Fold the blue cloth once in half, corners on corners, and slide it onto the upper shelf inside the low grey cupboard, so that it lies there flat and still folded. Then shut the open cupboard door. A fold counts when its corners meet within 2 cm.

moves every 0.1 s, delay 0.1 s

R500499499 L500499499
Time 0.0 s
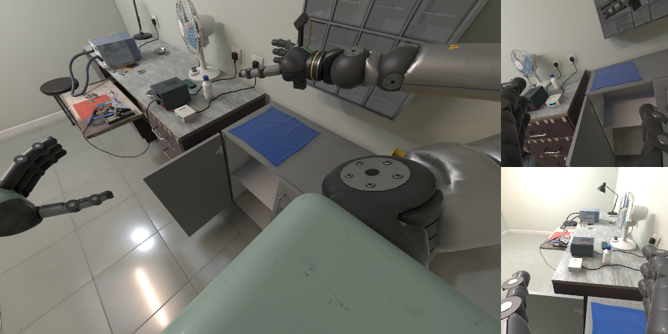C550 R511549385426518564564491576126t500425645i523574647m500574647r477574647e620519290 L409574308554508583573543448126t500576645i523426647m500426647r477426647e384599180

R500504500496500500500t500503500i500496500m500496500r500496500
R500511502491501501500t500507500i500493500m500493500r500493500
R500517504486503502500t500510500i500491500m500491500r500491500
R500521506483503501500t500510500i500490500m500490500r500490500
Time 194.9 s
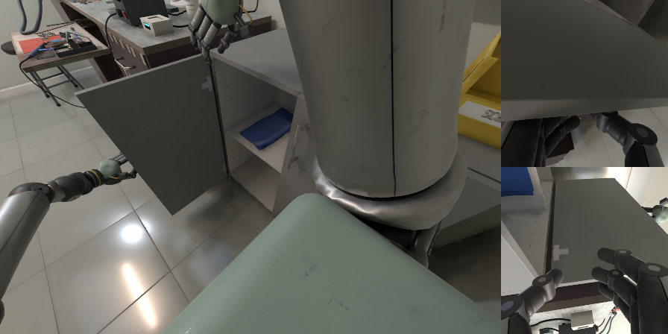C551 R477542385458587526433489427037t500466645i523527647m500520646r477527647e503474291 L387637369537544582498589454006t500513645i523489646m500489646r477489646e394585244

Rt500491500i500513499m500519500r500513499 L515499491500501500500
Rt500489500i500512500m500516500r500512500 L517499485499502500500
Rt500488500i500512500m500515500r500512500 L520498481499502501500
Rt500487500i500512500m500513500r500512500 L524498478500502501500e490513471
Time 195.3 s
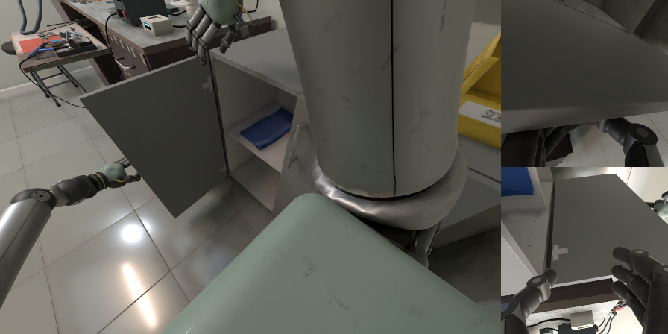C551 R477542385458587526433489427068t500457645i523542647m500542647r477542647e503474291 L393637365538545581497588453006t500513645i523489646m500489646r477489646e392590237

Rt500487500i500512500m500512500r500512500 L529499476500503500500e493514471
Rt500487500i500512500m500511500r500512500 L532499476499503500500e496514475
Rt500488500i500511500m500511500r500511500 L534499477499503500500e498513478
Rt500488500i500511500m500511500r500511500 L536498478499503500500
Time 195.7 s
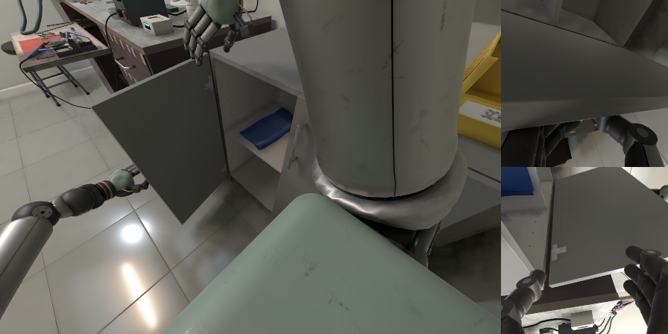C550 R476542385458587526433489427097t500442645i523557647m500557647r477557647e503473291 L406637355540546579495587452006t500513645i523489646m500489646r477489646e388596225

Rt500491500i500511500m500511500r500511500 L536498481499503501500
Rt500488499 L537499483499503501500
Rt500493501i500507500m500507500r500507500 L538499484499503500500
Ri500505500m500505500r500505500 L539499485499503500500
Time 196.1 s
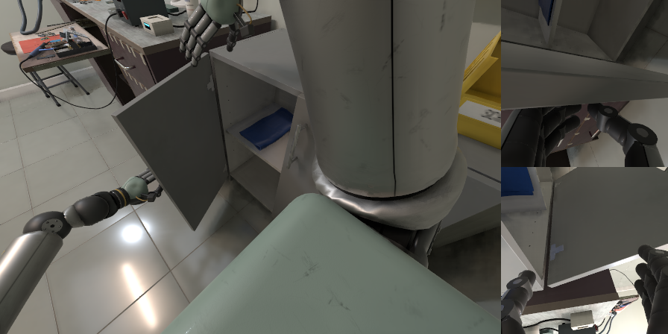C550 R476542385458587526433489426122t500430645i523570647m500569647r477570647e503474291 L422637347543548577492587451006t500513645i523489646m500489646r477489646e388601217

Rt500496500 L540499488499504501500
L539499490499504501500
L540499492499503500500
L540499493499503500500
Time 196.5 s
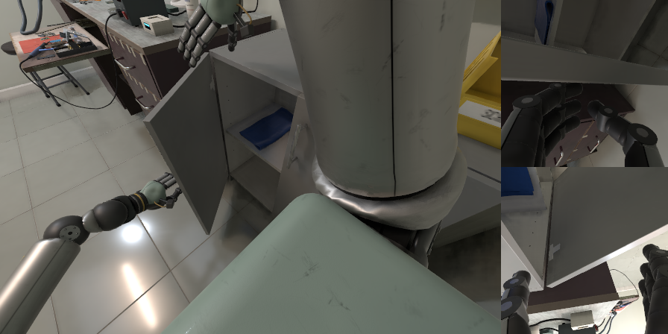C550 R476542385458587526433489427126t500424645i523574647m500574647r477574647e503474291 L441637342546550574489586449006t500513645i523489646m500489646r477489646e392605215

L542499495499503501500e508505510
L542498498499503501500
L540498500499503501500
L541499502499503501500
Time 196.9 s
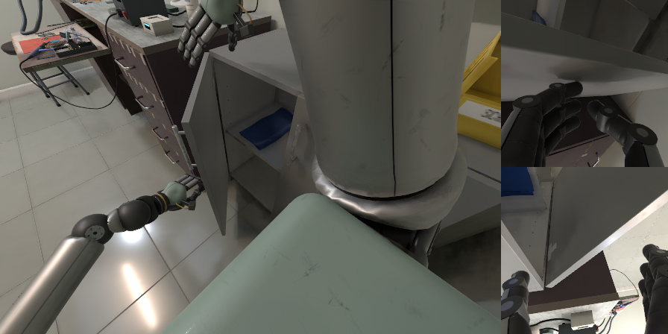C550 R476542385458587526433489427126t500424645i523574647m500574647r477574647e503474291 L458637341549551571485585449006t500513645i523489646m500489646r477489646e396608220

L541499504499503501500
L541499506499503500500
L541499508499503500500
L539499510499503501500
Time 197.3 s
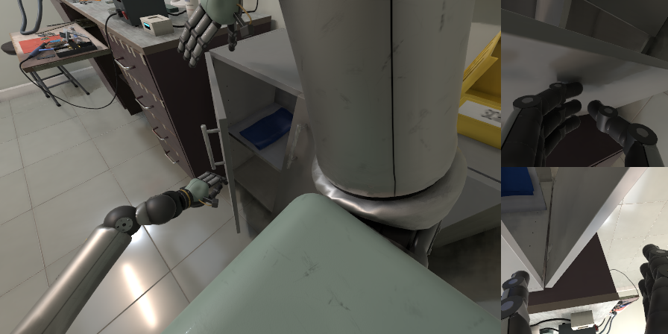C550 R476542385458587526433489427126t500424645i523574647m500574647r477574647e503474291 L474637343551553568483584448006t500513645i523489646m500489646r477489646e401610227

L538498512499503501500
L537499514499503501500e520496527
L536498515500503501500
L531499515500503501500
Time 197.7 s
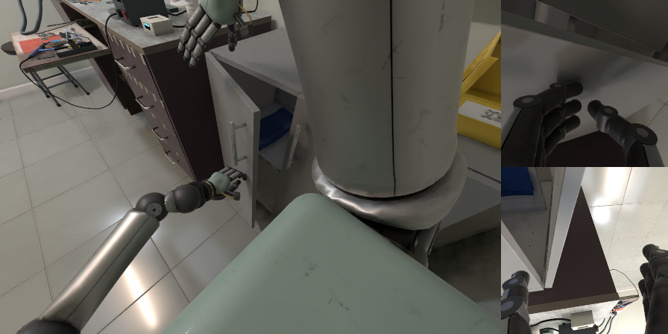C550 R476542385458587526433489427126t500424645i523574647m500574647r477574647e503474291 L491637349554554565479583447006t500513645i523489646m500489646r477489646e410610238

L527499514499502501500
L524498514499502501500
L521498513
L518499511500501500500
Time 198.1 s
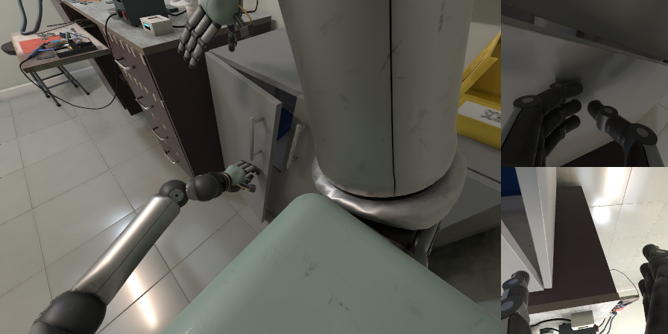C551 R476542385458587526433489427126t500424645i523574647m500574647r477574647e503474291 L502637355555556562476582447006t500513645i523489646m500489646r477489646e419608248

L514499510500501500500
L512499509500501500500
L510499508
L508498506500501501500
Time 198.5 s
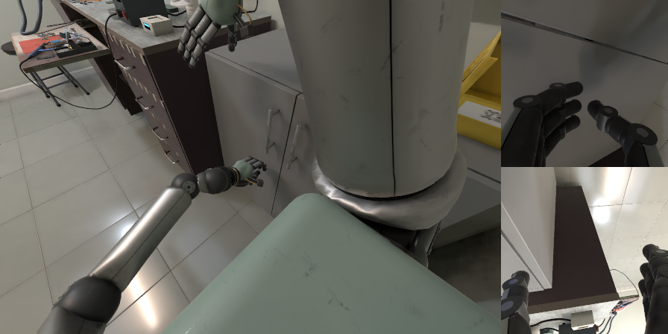C551 R476542385458587526433489427126t500424645i523574647m500574647r477574647e503474291 L508637359556556561476581447006t500513645i523489646m500489646r477489646e425606253

L504498503
L501499500500500500500
hold
hold
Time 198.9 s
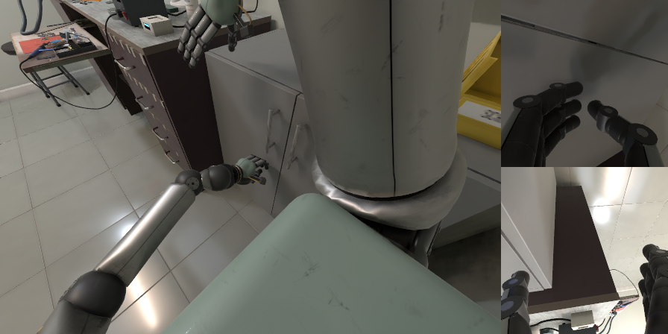C551 R476542385458587526433489427126t500424645i523574647m500574647r477574647e503474291 L510637361556557560475581447006t500513645i523489646m500489646r477489646e427605255

hold
hold
hold
L499499500
R500498498
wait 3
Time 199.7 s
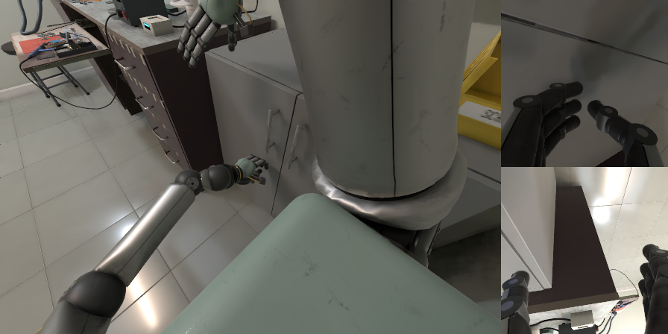C551 R476542385458587526433489427126t500424645i523574647m500574647r477574647e503474291 L510637361556557560475581447006t500513645i523489646m500489646r477489646e427605255

L491496490500499501500t500504500i500496500m500496500r500496500
L480493480499497501500t500508500i500492500m500492500r500492500e479503487
L473492474498496501500t500511500i500490500m500490500r500490500
L472491472498496502500t500512500i500489500m500489500r500489500
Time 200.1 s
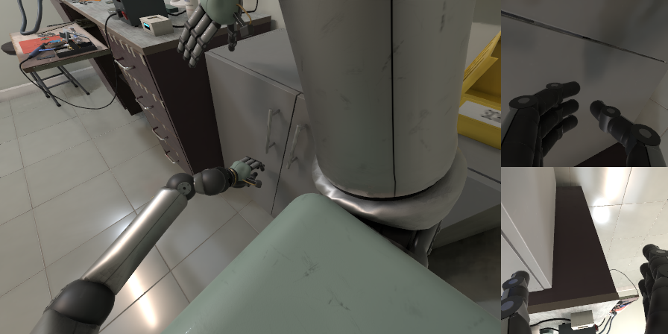C551 R476542385458587526433489427126t500424645i523574647m500574647r477574647e503474291 L504635356554558562476580446016t500517645i523484646m500484646r477484646e422606252

R500499499 L471491471498496502500t500512500i500488500m500488500r500488500
L473491473498497502500t500512500i500488500m500488500r500488500
L477492477498497501500t500512500i500488500m500488500r500488500
L482494482498498501500t500512500i500488500m500488500r500488500
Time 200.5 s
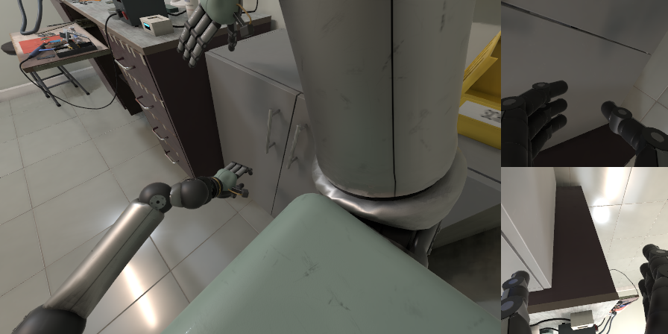C550 R476542385458587526433489427126t500424645i523574647m500574647r477574647e503474291 L492632344548561563477578442043t500531645i523470646m500470646r477470646e412607243

L490497490t500513500i500488500m500488500r500488500
L497498497t500513500i500488500m500488500r500488500
L500499499t500513500i500488500m500488500r500488500
L500499499t500513500i500488500m500489500r500489500
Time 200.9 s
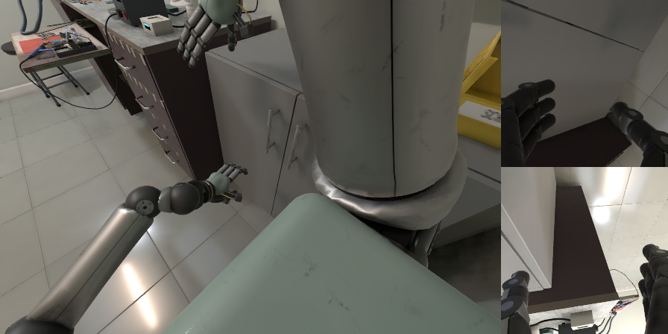C550 R476542385458587526433489427126t500424645i523574647m500574647r477574647e503474291 L488631341547562563477577441071t500545645i523456646m500456647r477456647e408607239

Lt500513500i500489500m500489500r500489500
Lt500513500i500489500m500489500r500489500
L500499499500499500500t500512500i500489500m500488500r500488500
Lt500513500i500489500m500488500r500488500
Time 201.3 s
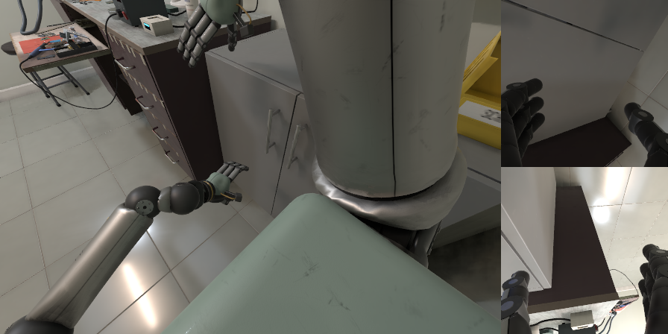C550 R476542385458587526433489427126t500424645i523574647m500574647r477574647e503474291 L488631341547562563477577441099t500559645i523442647m500442647r477442647e408607239

Li500489500m500491500r500491500
Lt500510500i500493501m500490500r500490500
Lt500506500i500493500
Lt500505500
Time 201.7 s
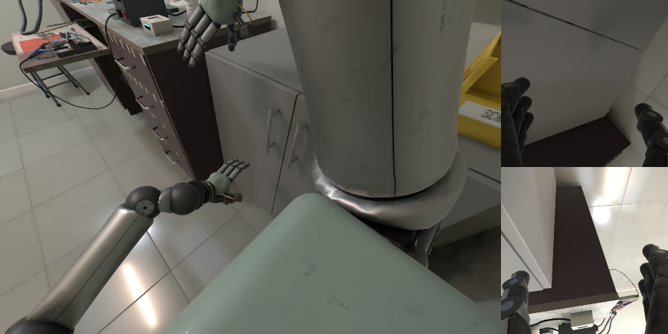C550 R476542385458587526433489427126t500424645i523574647m500574647r477574647e503474291 L488631340547562563478577440126t500572645i523429647m500428647r477428647e408607239

hold
hold
hold
hold
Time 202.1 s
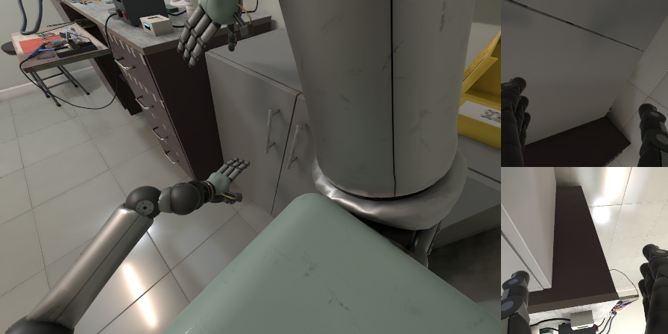C550 R476542385458587526433489427126t500424645i523574647m500574647r477574647e503474291 L488631340547562563478577440126t500575645i523426647m500426647r477426647e408607239

hold
hold
hold
hold
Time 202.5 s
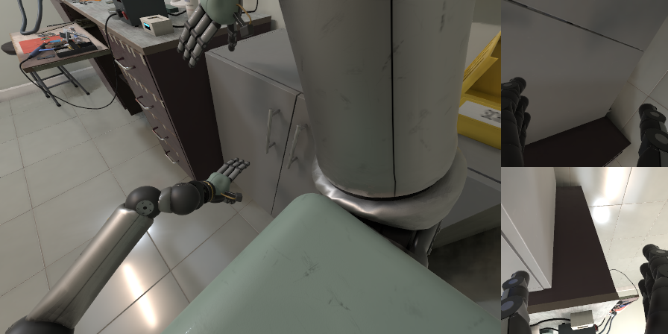C550 R476542385458587526433489427126t500424645i523574647m500574647r477574647e503474291 L488631340547562563478577440126t500575645i523426647m500426647r477426647e408607239

hold
hold
hold
hold
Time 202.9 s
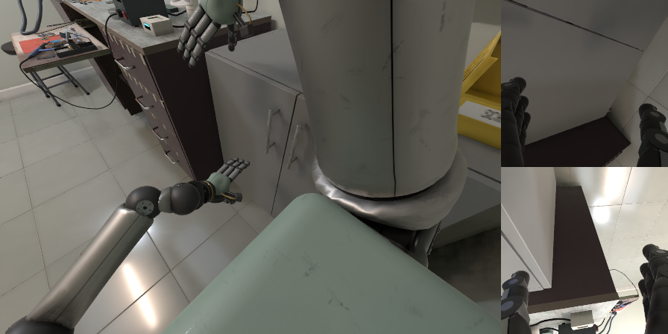C550 R476542385458587526433489427126t500424645i523574647m500574647r477574647e503474291 L488631340547562563478577440126t500575645i523426647m500426647r477426647e408607239

done
